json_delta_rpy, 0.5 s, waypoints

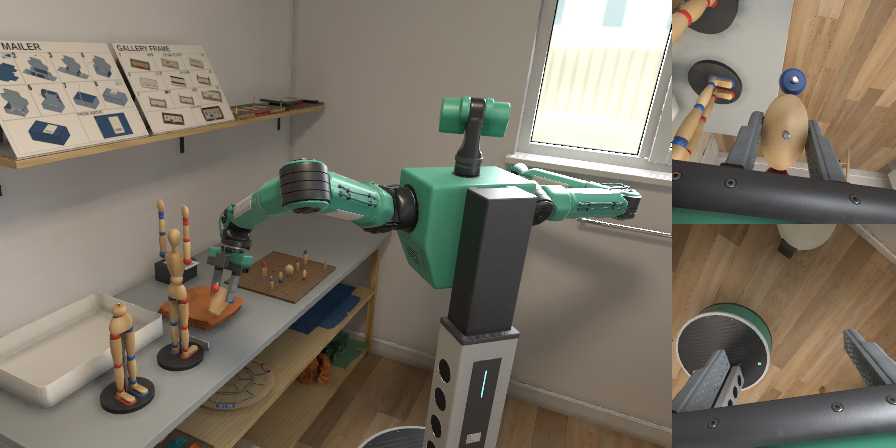R 419 -457 279, 0 0 -100, 0 -100 0, 110. L 75 678 267, -28 26 -93, -70 -72 0, 39. Base. Camera -1159 783 927, 89 -30 -34, -30 -95 6

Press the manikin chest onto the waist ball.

{"right": {"position": {"x": -0.4, "y": 0.4, "z": 0.4}}, "left": {"position": {"x": -34.7, "y": 153.2, "z": 50.4}, "rotation": {"roll": -19.6, "pitch": -18.9, "yaw": 3.6}, "grip": 0.27}}
